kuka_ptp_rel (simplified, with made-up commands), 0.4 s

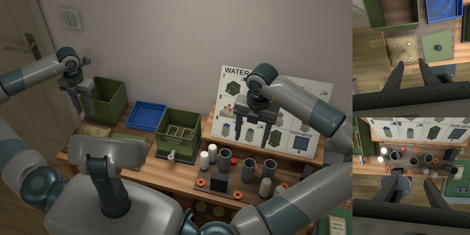R joints 107 48 -83 117 -70 102 -105, 499 -235 299, 0 1 -100, -6 -100 -1, 76. L joints 103 70 -93 113 -82 97 -134, 511 428 210, 0 -1 -100, 5 -100 1, 45. Torso joints 743. Base. Camera -257 -295 1175, 64 27 -72, 35 -94 -4

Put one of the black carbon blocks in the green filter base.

R: PTP_REL {A1 -5.03, A2 7.19, A3 -1.40, A4 -4.83, A5 -7.00, A6 -1.06, A7 -11.66}
R: GRIP(59.0)
L: PTP_REL {A1 -1.48, A2 1.42, A3 -1.55, A4 -1.58, A5 -1.85, A6 -2.26, A7 -2.66}
SET_torso({t1 1.0})
